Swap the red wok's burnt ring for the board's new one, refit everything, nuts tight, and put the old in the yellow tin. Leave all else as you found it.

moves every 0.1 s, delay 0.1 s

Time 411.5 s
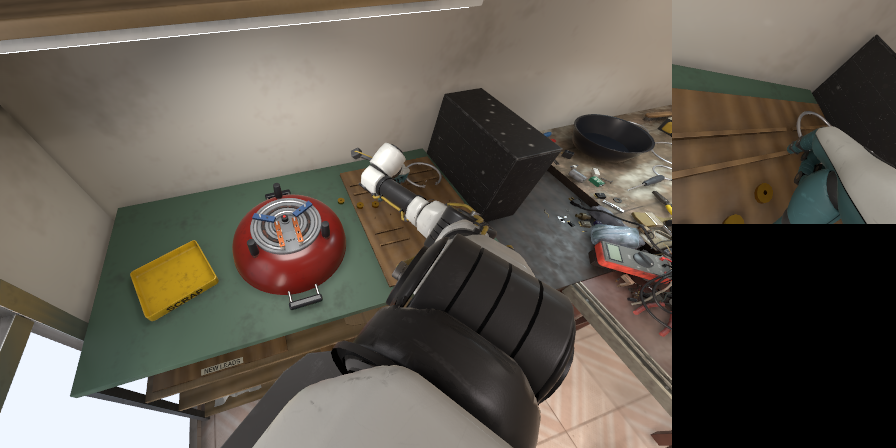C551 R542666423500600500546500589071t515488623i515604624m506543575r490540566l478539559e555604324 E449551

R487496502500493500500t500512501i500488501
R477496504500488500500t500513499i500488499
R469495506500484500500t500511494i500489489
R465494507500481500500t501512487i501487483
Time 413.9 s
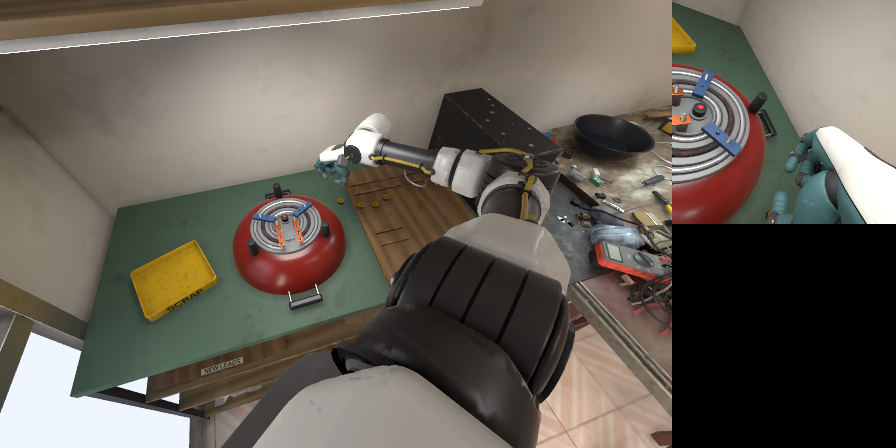C551 R494640399496600500413497550012t517528606i517567608m506544574r490540566l478539559e571576331 E449551

R479499468500481501500
R479498468500480501500
R478498468500480501500
R478498469501480501500
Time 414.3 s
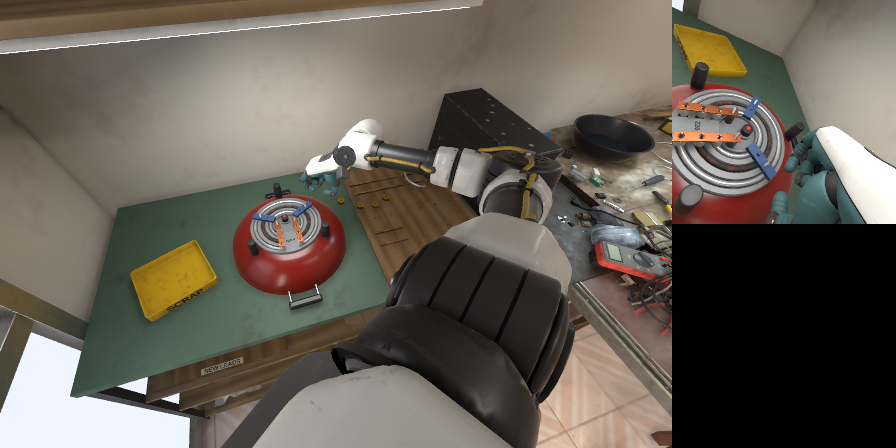C551 R486640386495600499403496524012t517528606i517567608m506544574r490540566l478539559e571579330 E449551

R478499468501480501500
R478499468501480501500
R479499468500481500500
R481501473500482500500
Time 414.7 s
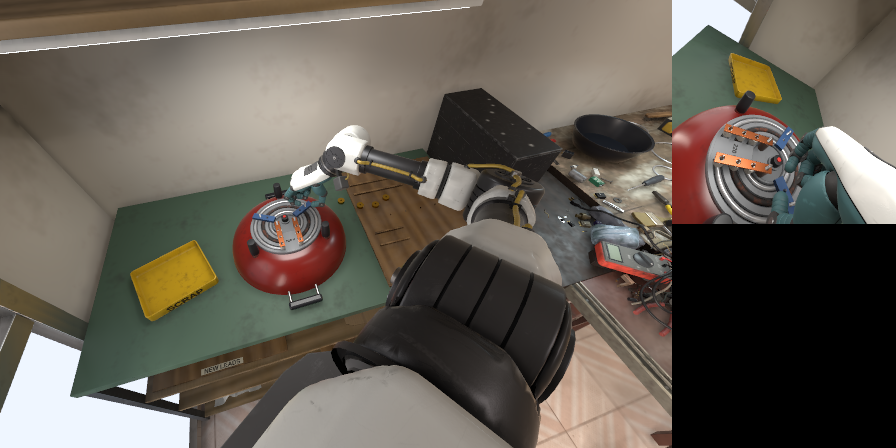C551 R477640374494600499400494496012t517528606i517567608m506544574r490540566l478539559e566590328 E449551

R487507481500484500500
R492512489500486501500
R497516495500488501500
R499514498501491501500
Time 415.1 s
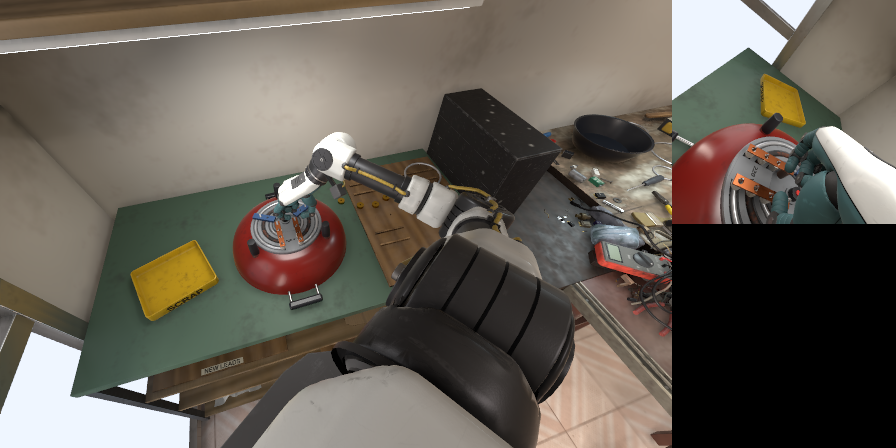C551 R473643367494600498403494475012t517528606i517567608m506544574r490540566l478539559e559600326 E449551

hold
hold
R499498499500500499500
hold
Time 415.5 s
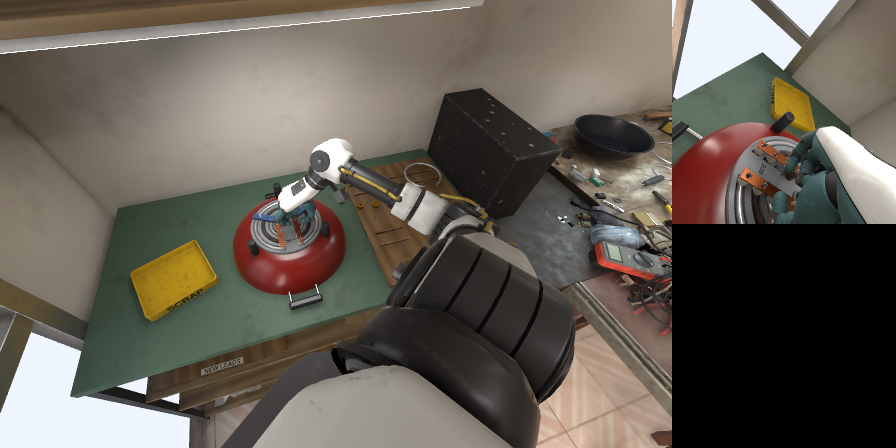C551 R473647367493600499405493469012t517528606i517567608m506544574r490540566l478539559e557602325 E449551

hold
R500505500
R500510500
R499514499500499500500
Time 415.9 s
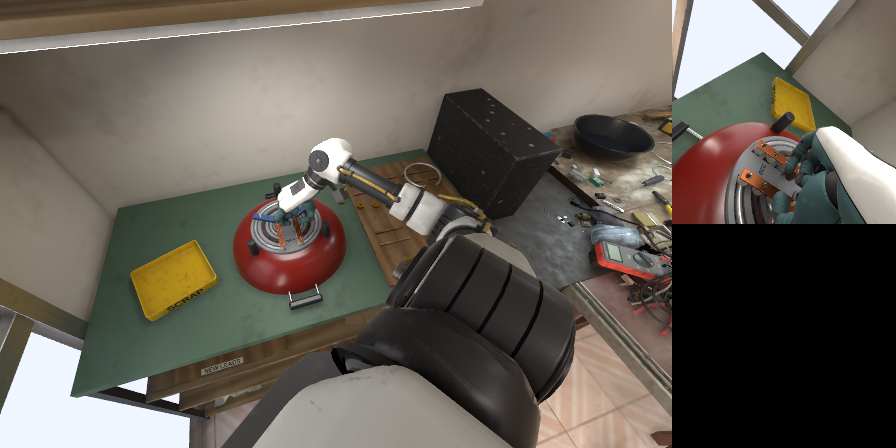C551 R473648367494600498405494469012t517528606i517567608m506544574r490540566l478539559e556603324 E449551

R499513499
R499512499
R500510499
R500506499
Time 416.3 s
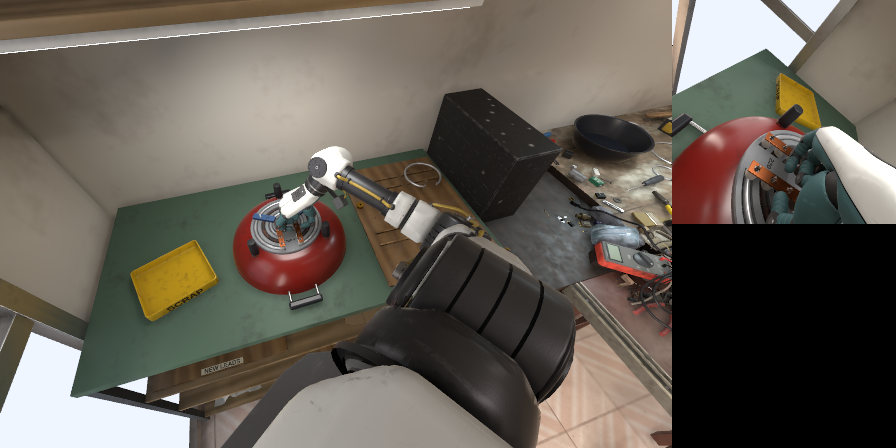C551 R472654367494600498406494468012t517528606i517567608m506544574r490540566l478539559e553607322 E449551

R500502499
hold
hold
Rt500505500i500495500
hold
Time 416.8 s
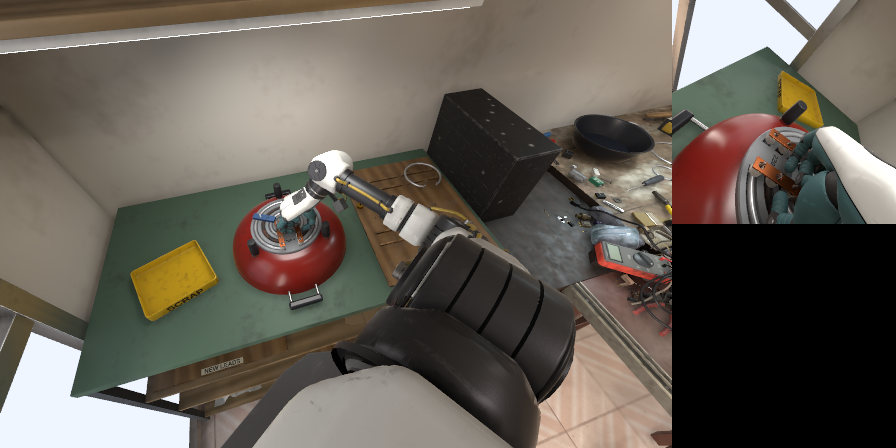C551 R473655367494600498405494468012t517528606i517567608m506544574r490540566l478539559e553607322 E449551

Ri500495500
Ri501495500
Rt500501500i501495500
Rt500502500i500495500
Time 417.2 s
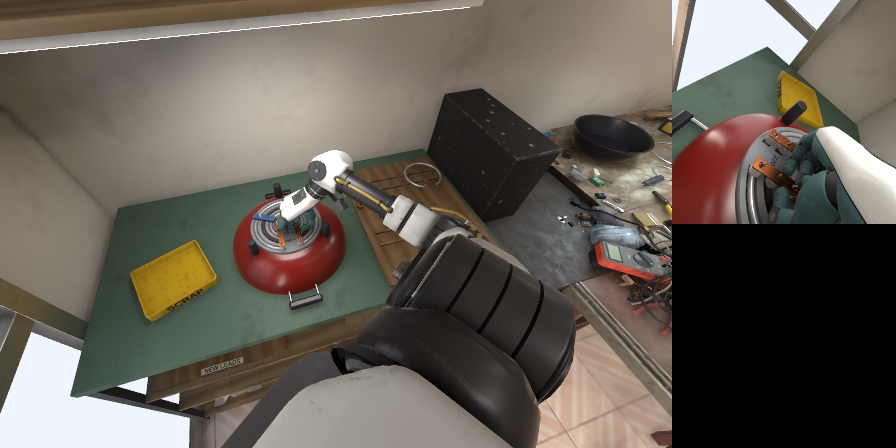C551 R473655367494600498405494468004t517533606i518561608m506544574r490540566l478539559e553607322 E449551

Rt500499499i500499499
Rt500501499i500498498m500500499r500500498l500500499
Rt501502498i501497497m500500497r500500497l501500497
Rt501504499i501496499r500500497
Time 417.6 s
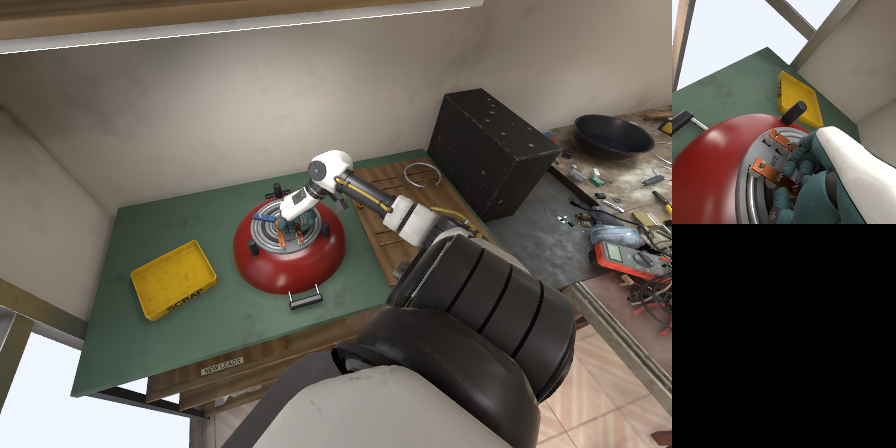C551 R473655367494600498405494468004t517533606i518559607m506544573r490540565l478539559e553607322 E449551

Rm500500497r500500497l501501497
Rm500500497r500500497
Rt500504498i500496498m500500497r500500497l500500498
Rm500500497r500500497l500500498
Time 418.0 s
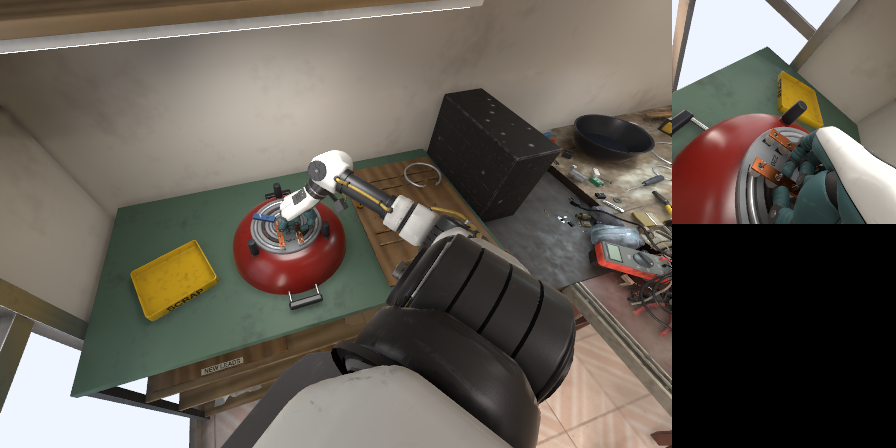C551 R473655367494600498405494468003t518533606i519558608m506544569r490540561l479540555e553607322 E449551

hold
Rt500503499m500500497r500501498l500501499
hold
hold
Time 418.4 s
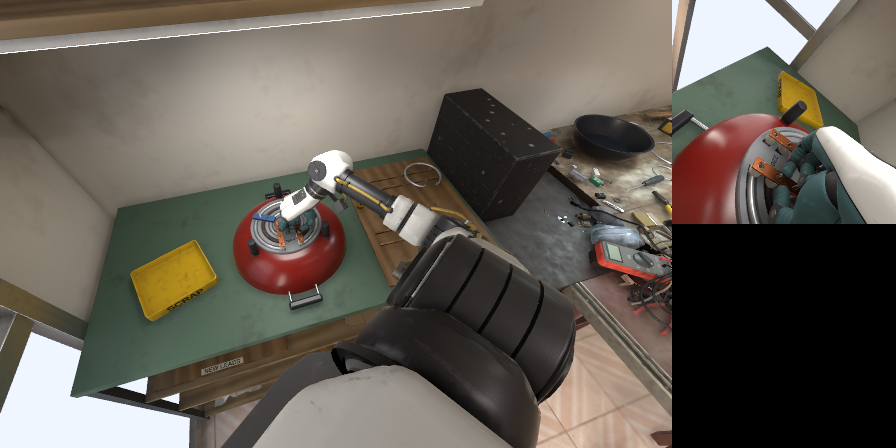C551 R473655367494600498405494468002t518534606i518558608m506544565r490541559l479540553e553607322 E449551

R499493499m500501499r500501499l500501499
R499487499500501500500
R500482499499507499500
R500481499499514499500
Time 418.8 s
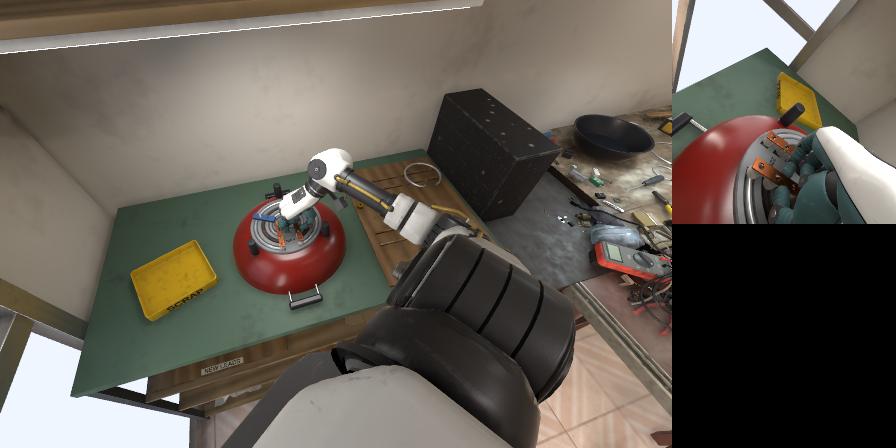C551 R472652367494600498405494469003t518534606i518558608m506545564r490542558l478541552e555605323 E449551

R500483499499518499500
R499486498500520499500
R499488498500520499500
R499489499500521499500
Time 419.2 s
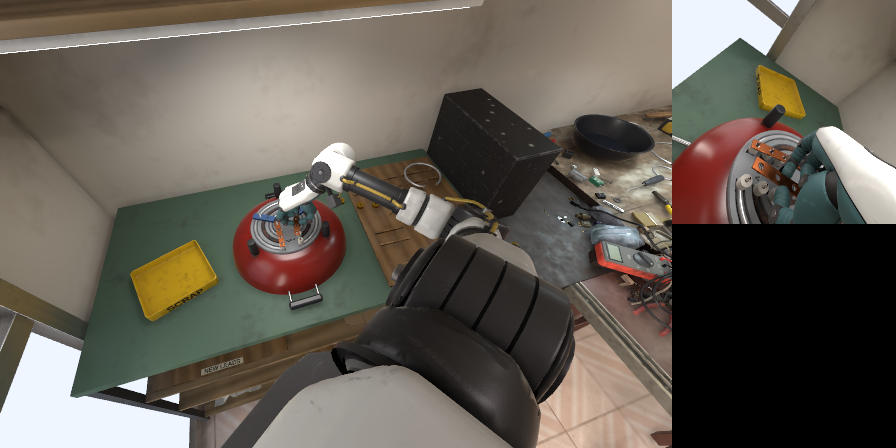C551 R472646367495600499400495494003t518534606i518558608m506545564r490542558l478541552e563600323 E449551

R500489499500521499500
R500490498500521499500
R502491497499520499500
R503492497499520499500
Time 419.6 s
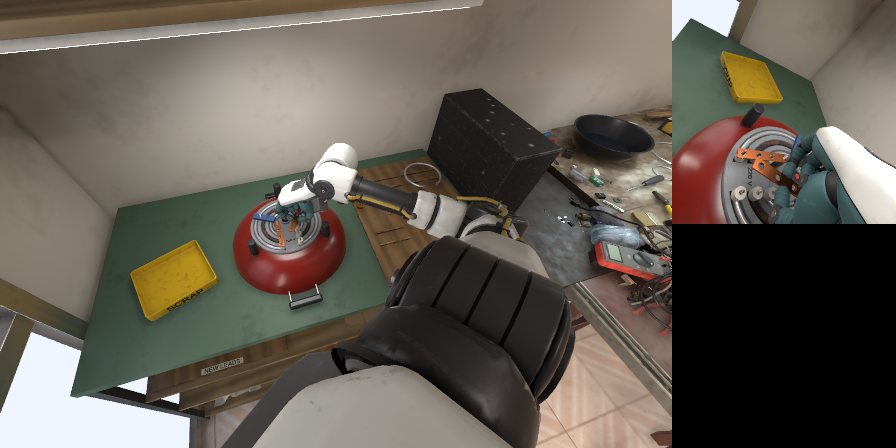C551 R473643367496600499403497523003t518534606i518558608m506545564r490542558l478541552e567597321 E449551

R505493497500520499500
R506494496500521499500
R508496495500521499500
R509497494500521499500
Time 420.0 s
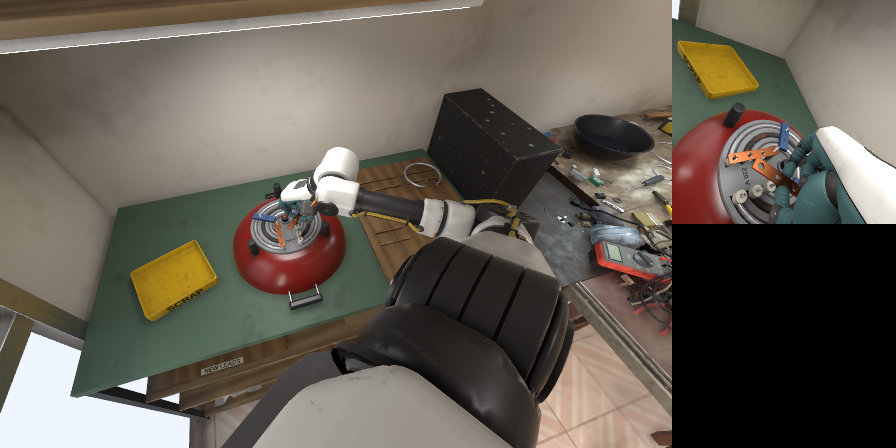C551 R476640366497600500413498550003t518534606i518558608m506545564r490542558l478541552e571597319 E449551

R511498493500520499500
R512498493500520499500
R513499494500520499500
R513499493500521499500
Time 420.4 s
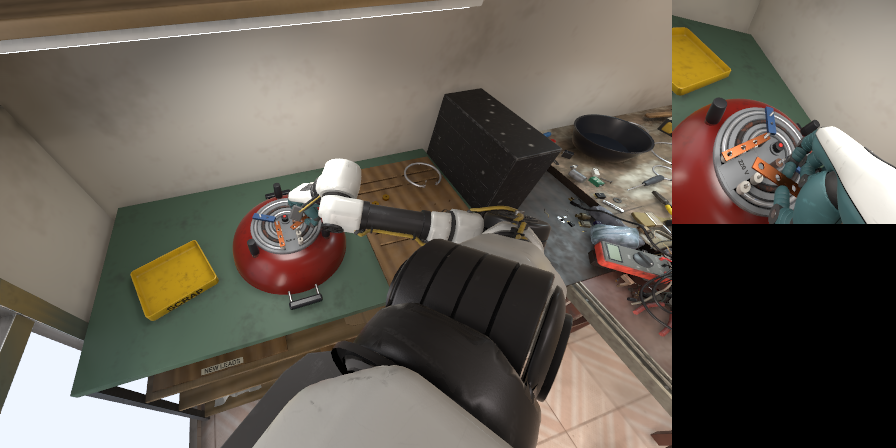C551 R481640363498600500431499572003t518534606i518558608m506545564r490542558l478541552e574597316 E449551

R512499493500521499500
R512499493501521499500
R512499493501520499500
R512499493500520499500
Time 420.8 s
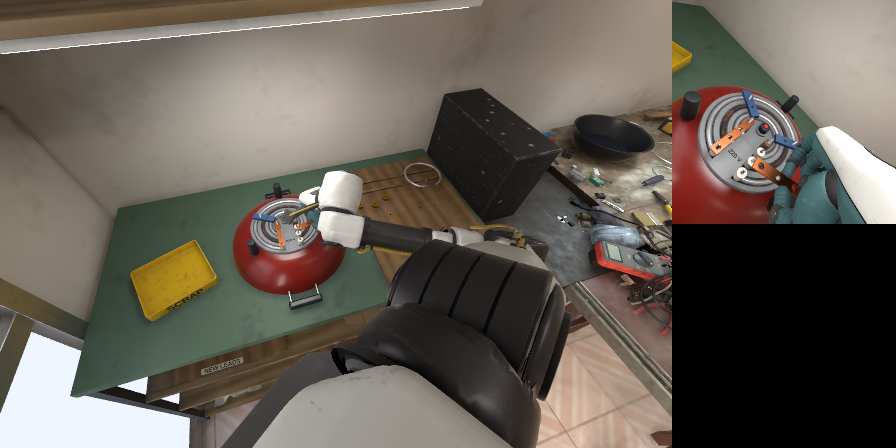C551 R486640361499600501455499589003t518534606i518558608m506545564r490542558l478541552e572606308 E449551

R512499493500520499500
R513499493500521499500
R513499493501521499500
R512499493501520499500
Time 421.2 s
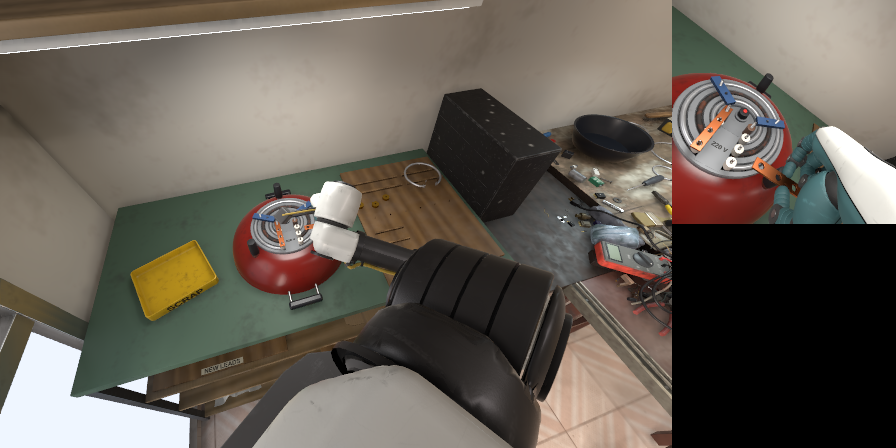C551 R492640359500600501483499598003t518534606i518558608m506545564r490542558l478541552e566616299 E449551

R512500493501520499500
R513501493501521499500
R513503493501521499500
R513505493500520499500
